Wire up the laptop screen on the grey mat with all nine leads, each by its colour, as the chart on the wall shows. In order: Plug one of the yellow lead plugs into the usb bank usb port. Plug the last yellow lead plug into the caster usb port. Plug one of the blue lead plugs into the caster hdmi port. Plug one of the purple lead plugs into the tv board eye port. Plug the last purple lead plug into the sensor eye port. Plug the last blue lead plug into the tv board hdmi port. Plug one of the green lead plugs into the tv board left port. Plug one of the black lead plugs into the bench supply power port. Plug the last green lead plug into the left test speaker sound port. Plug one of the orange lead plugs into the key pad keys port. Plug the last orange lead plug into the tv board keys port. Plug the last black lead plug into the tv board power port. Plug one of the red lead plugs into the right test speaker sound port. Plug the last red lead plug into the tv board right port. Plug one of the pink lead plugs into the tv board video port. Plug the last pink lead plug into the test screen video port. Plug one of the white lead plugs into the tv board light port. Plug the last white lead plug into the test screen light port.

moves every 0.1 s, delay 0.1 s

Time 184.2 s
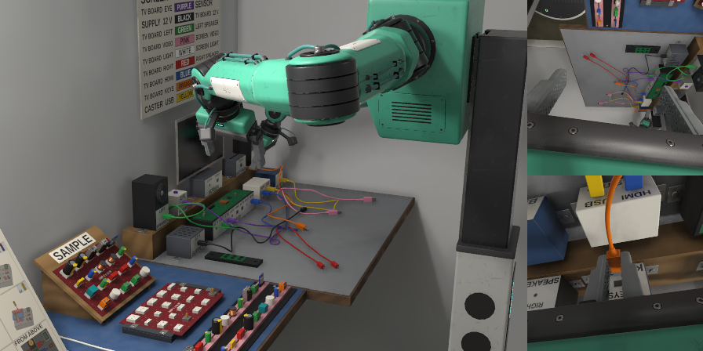C516 R494675856465593514463500407014e598600818 L488606632516586548412490546110e524549524

R496498503
R496498503
R496498502
R496498502
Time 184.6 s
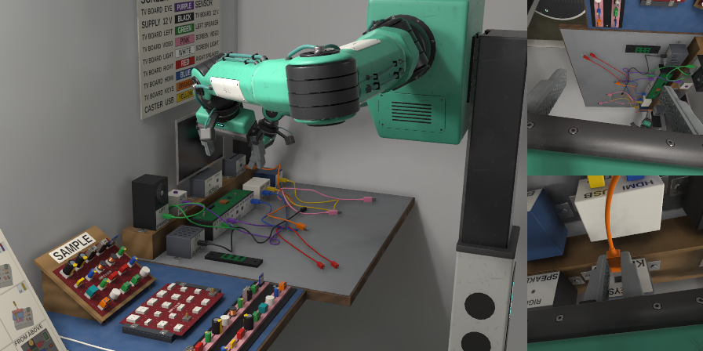C516 R492675857465593514463500407014e596600817 L488606632516586548412490546110e524549524

R496499502
R496499502
R496499502
R496499501
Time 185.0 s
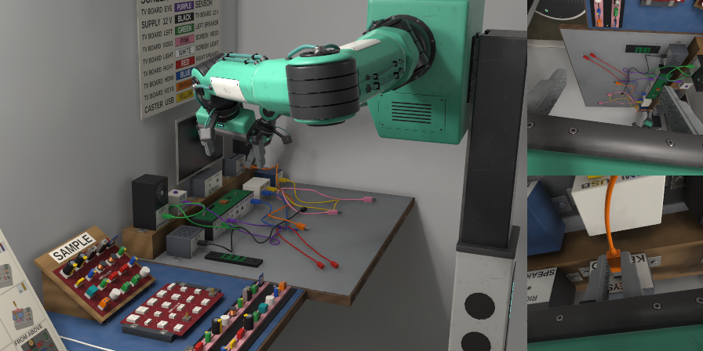C516 R490675859465593514463500407014e593600817 L488606632516586548412490546110e524549524

R495499502
R494500502500500501500
R494500503
R493500503501500502500
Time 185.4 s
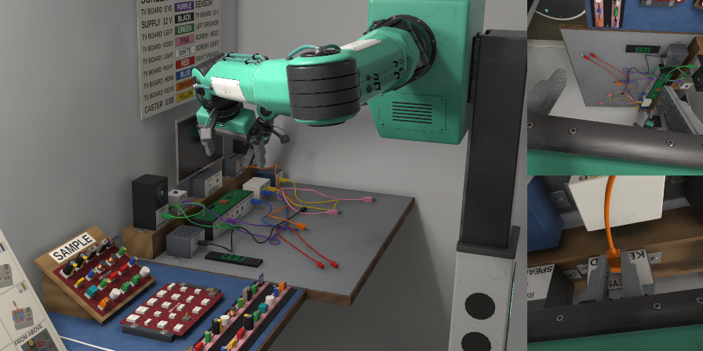C516 R488674859465593514463500407014e590600816 L488606632516586548412490546110e524549524

R491500504
R490500505
R489500505501500503500
R490500504
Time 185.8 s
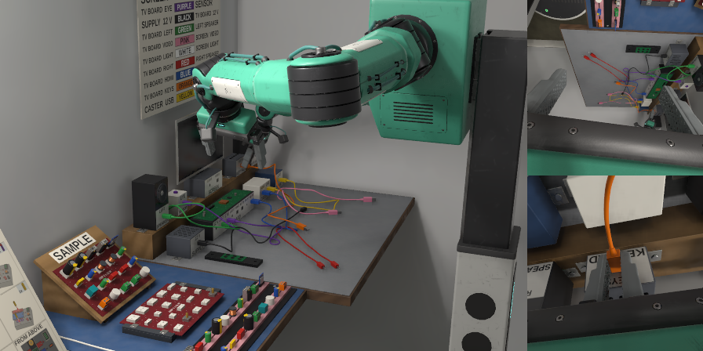C516 R487674860466593514463500407014e588600815 L488606632516586549412490546110e524549524

R490500505
hold
hold
R496500502501501502500
